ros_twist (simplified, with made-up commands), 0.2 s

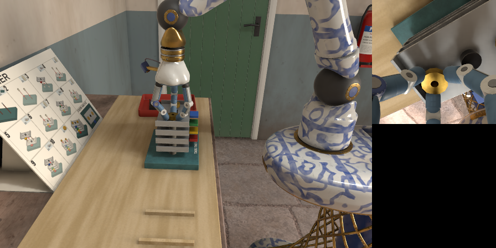R 497 45 157, 0 0 -100, -87 -50 0, 23, tips 0 -19 147, 18 10 146, -17 9 146. Base. Camera 440 758 487, 3 -89 -45, -100 -4 2

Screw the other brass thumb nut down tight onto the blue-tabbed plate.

twist: {linear: {x: -0.002, y: -0.008, z: 0.026}, angular: {x: -0.02, y: -0.01, z: 0.60}}
gripper: {position: 0.024}
thumb: {thumb_x: -0.003, thumb_y: -0.039, thumb_z: 0.014}
index: {index_x: 0.053, index_y: 0.025, index_z: 0.023}
middle: {middle_x: -0.042, middle_y: 0.021, middle_z: 0.016}
cmd_vel: {linear: {x: 0.000, y: 0.000}, angular: {z: 0.00}}
